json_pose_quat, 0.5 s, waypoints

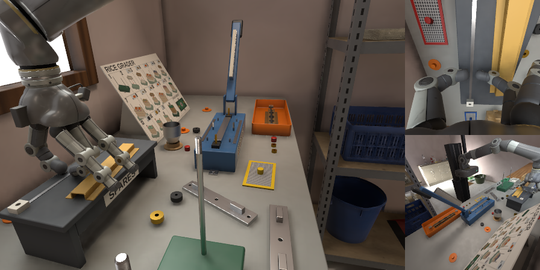R 798 6 105, 0 0 -100, -98 18 0, 12, tips 0 -19 158, 30 124 157, 0 16 160, -30 124 157. Base. Camera 482 397 356, 11 -91 -39, -99 -11 -4
{"arm": {"position": [0.798, 0.006, 0.105], "rotation": [0.001, -0.640, 0.768, 0.002], "gripper": 0.012, "thumb": [0.000, -0.019, 0.158], "index": [0.030, 0.124, 0.157], "middle": [0.000, 0.016, 0.160], "ring": [-0.030, 0.124, 0.157]}, "base": [0.000, 0.000, 0.000]}

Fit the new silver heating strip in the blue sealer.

{"arm": {"position": [0.799, 0.006, 0.101], "gripper": 0.006, "thumb": [0.000, -0.014, 0.157], "index": [0.030, 0.124, 0.158], "middle": [0.000, 0.012, 0.160]}}
